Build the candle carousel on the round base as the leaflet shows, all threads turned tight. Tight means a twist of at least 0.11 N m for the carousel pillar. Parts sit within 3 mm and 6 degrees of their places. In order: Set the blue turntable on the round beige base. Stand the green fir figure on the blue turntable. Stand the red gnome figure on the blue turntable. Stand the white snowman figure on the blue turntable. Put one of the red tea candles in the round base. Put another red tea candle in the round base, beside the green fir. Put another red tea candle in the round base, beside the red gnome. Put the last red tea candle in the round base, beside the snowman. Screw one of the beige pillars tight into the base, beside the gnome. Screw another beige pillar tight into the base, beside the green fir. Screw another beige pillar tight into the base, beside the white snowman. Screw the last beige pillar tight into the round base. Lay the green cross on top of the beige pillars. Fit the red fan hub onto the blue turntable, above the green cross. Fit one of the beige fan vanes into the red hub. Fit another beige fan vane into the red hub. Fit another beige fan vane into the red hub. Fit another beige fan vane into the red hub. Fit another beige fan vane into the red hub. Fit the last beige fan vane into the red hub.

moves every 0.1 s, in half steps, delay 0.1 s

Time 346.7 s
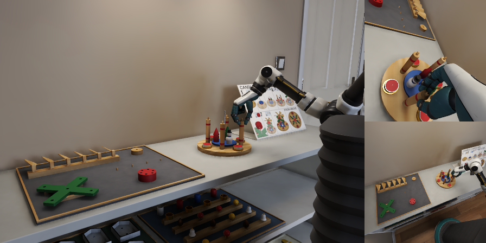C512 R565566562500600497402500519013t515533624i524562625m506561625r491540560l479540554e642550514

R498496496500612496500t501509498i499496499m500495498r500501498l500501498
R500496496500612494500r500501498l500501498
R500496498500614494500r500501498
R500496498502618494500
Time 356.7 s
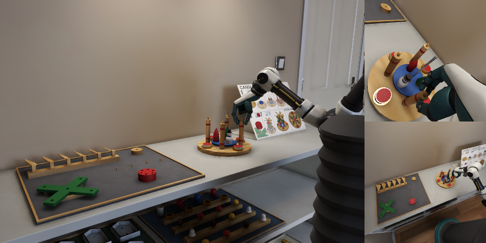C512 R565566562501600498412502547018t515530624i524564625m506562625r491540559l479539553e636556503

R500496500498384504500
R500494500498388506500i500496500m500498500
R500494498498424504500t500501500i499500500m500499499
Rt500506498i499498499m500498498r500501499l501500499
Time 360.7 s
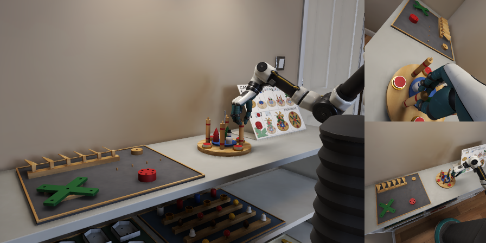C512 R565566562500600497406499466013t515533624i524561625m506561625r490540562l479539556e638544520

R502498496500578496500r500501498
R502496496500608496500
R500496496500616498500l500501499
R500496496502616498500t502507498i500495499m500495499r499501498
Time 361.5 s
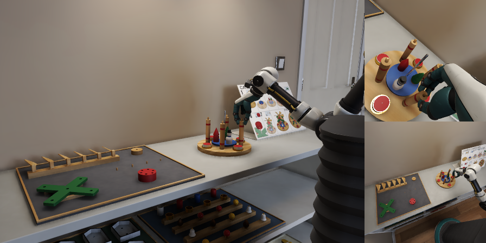C512 R565566562499600496443502582012t513533624i524561625m507560626r490542557l478541552e631558498

R498498494500618494500
R496498494500620494500
R498496496500622492500
R496496496500588494500t504505499i499497499m500498499
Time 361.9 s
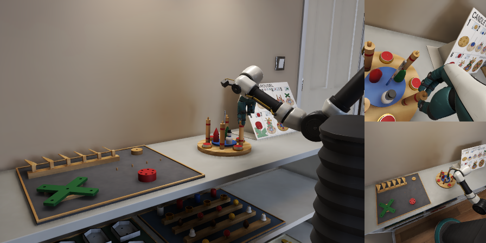C512 R565566562499600497520504598012t512533624i524561625m507559626r490542556l478542551e613554488

R498496498500504498500t501501500i500499500m500499500
R500496498500426502500t500498500i500502500m500501500
R502496496500386502500t500497500i500504500m500503500
R502496496500378502500t500493499i500509500m500509499r500499501l500499501
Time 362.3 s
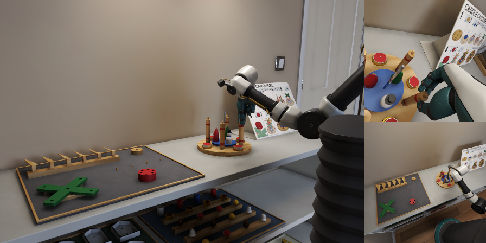C512 R565566562499600497514503599016t513531624i524562625m507561626r490542556l478542551e610553488

R502496498500380504500t501492500i500508500m500511499r500499504l500500503
R500498498500382504500t501494500m500507500l501498505
R500498496500386504500t501498500r500499507l500499503
R500496496500386504500t501500500l501498504
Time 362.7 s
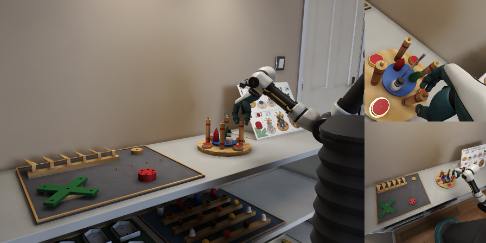C512 R565566562501600497438503578032t514523624i524570625m507571625r490541560l478540555e627558495

R500496496498386506500r500499505
R502496498496388506500r500500502l501499503
R502496500490424506500r500500501
R500496502480466507500
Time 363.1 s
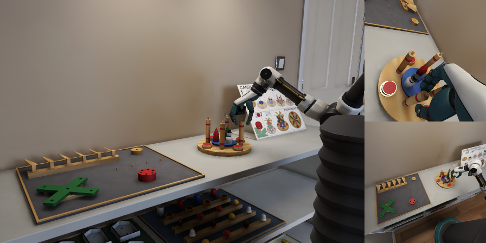C512 R565566562501600497401501515032t515523624i524570625m507571626r490540566l479539558e641552511

R500500502468494506500l500500501
R500500504464502506500
R502500506462504504500
R502502504460504504500
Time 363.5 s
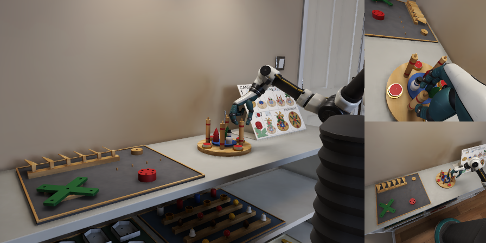C512 R565567562498597476400500509032t515523624i524570625m507571626r490540566l479539559e643546519

R502502504460504504500
R502502504462504506500
R502500504462504506500
R502502504464504504500
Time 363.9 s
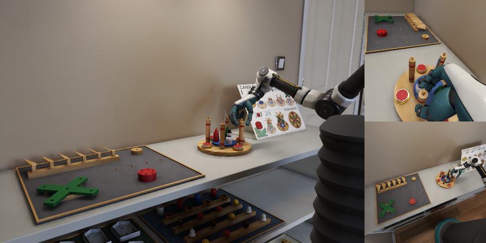C512 R565568563494587451401499511032t515523624i524570625m507571626r490540566l479539560e642541524

R500502502468504504500
R500500500474504503500
hold
R502498498494500500500
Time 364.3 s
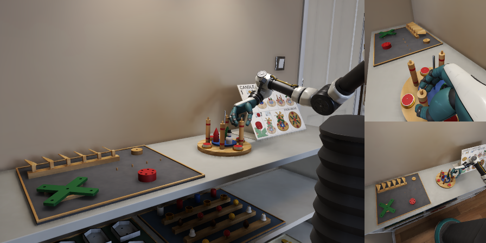C512 R565568563491575434401500514032t515523624i524570625m507571626r490540566l479539560e639537527

hold
hold
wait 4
R502498496
hold
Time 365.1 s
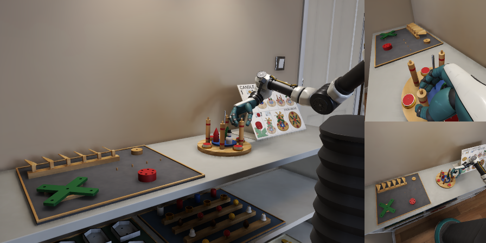C512 R565568563491574433401500514032t515523624i524570625m507571626r490540566l479539560e638537527

hold
hold
R500494498502500500500t501502500i499499500m500498499
Rt501510498i499496499m499494498r500500498l500501498
Rt500504500i500495500m500495500r500500501l500501500
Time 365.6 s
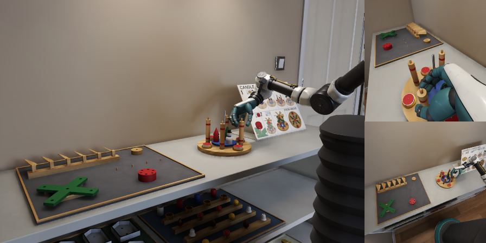C512 R565568563491574433401500514031t515524624i524570625m507571625r490540566l479539560e638537527

R500494496t500503501m500496501r500500501l500500501
Rt500501501i500497501m500497501
Rt500503500i500496500m500495500
Rt500504500i500495500m500494500
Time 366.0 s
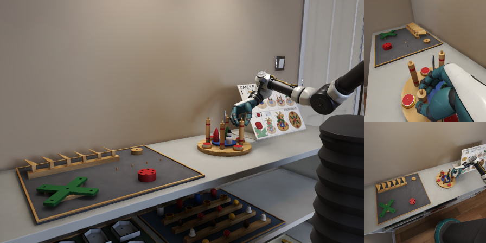C512 R565568563491574434401500514021t515529624i524566625m506565625r490540566l479539560e638537527

Rt500504500i500495500m500495500
Rt500499500i500497500m500500499
Rt501511496i499495498m500494497r500500498l500500499
Rt502523491i498490496m499489494r500500497l501500497
R502496496502502500500i498490496m499488495r500500497
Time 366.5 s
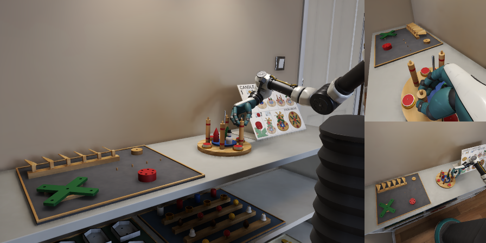C512 R565568563491574434401500514014t515532624i524561625m507561625r490540565l478539559e638537527

R504496498502514500500t502520493m499489496r500500497l501501497
R504496498500526500500r500500497l501500497
R506498498500536500500r500500497l501500498
R506498496500540500500t503523491i498489496m500488494r500500497l500500498
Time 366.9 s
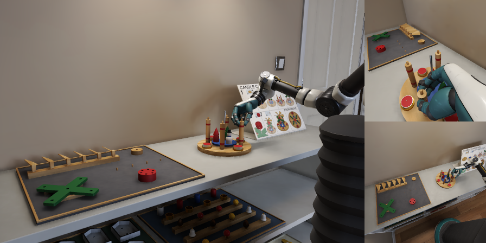C512 R565568563483575436403500525012t514533624i524561625m506561625r490540561l479539555e643539526

R508498496500544500500t504526489i498487495m499486493r500500497l500500498
R506498496500544500500t505528488i498486494m499485492l500500498
R506498496500544500500m499484492r500501498l500501498
R506498496500544500500
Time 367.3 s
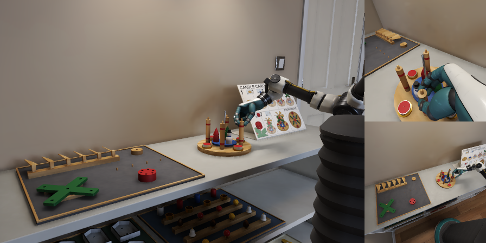C512 R566568563466575443414500551011t513535623i525560625m506561625r491540558l479539553e657544522

R504498496500544500500i496485494r499501499l500501499
R504498494500542502500t507526489m499483492r499501499l500501499
R504498496500540502500
R502498494498538502500
